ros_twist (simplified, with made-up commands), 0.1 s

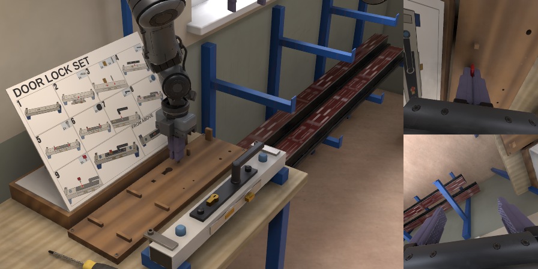R 547 -24 1226, 0 0 -100, 0 100 0, 94. L 392 309 928, 0 0 -100, -94 -35 0, 5. Base. Camera -653 919 1719, 71 -47 -52, -55 -83 0

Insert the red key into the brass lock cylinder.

right_twist: {linear: {x: 0.000, y: 0.000, z: 0.000}, angular: {x: 0.00, y: 0.00, z: 0.00}}
right_gripper: {position: 0.094}
left_twist: {linear: {x: 0.000, y: 0.000, z: 0.030}, angular: {x: 0.00, y: 0.00, z: 0.00}}
left_gripper: {position: 0.000}
cmd_vel: {linear: {x: 0.000, y: 0.000}, angular: {z: 0.00}}
